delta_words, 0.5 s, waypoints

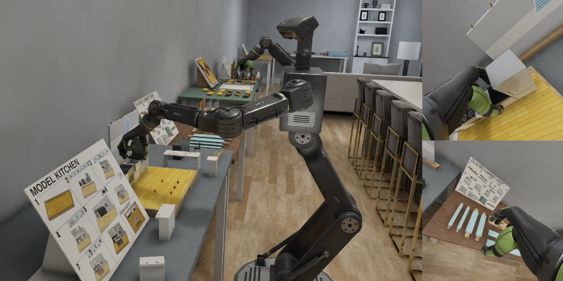R 187 280 2253, -1 100 1, -95 -1 32, 68, tips 15 5 125, 24 88 126, 6 88 125, -10 40 66, -22 39 59. L -283 513 1521, 0 100 -1, 98 0 -18, 64, tips 15 -7 124, 24 -85 125, 7 -86 125, -10 -40 64, -22 -40 57. Base. Camera 598, 1 28 96, 100 -4 0

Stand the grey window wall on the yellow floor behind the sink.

R right 0 open 1t500500500m500500500r500500500l500500500 L up 11 close 1t500499500i500499500m500499500r500500502l501502503 B500500500
